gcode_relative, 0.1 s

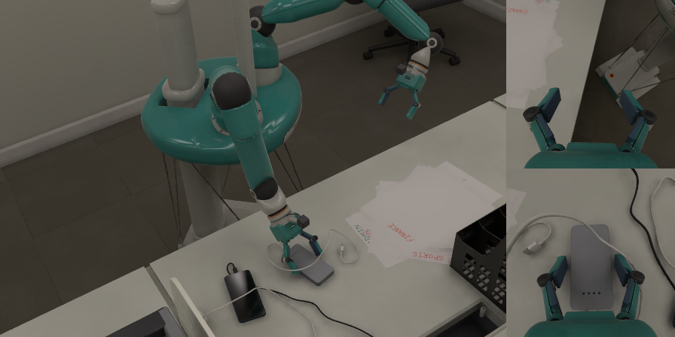R 355 -561 18, 54 -34 -77, -53 -85 0, 78. L 529 9 121, -38 -55 -74, -83 56 0, 96. Camera 581 -1623 1276, -24 72 -65, 97 25 -8

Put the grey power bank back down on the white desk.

T1 G91 G1 X0.0 Y0.0 Z0.0 A0.0 B0.0 C0.0 S84.5
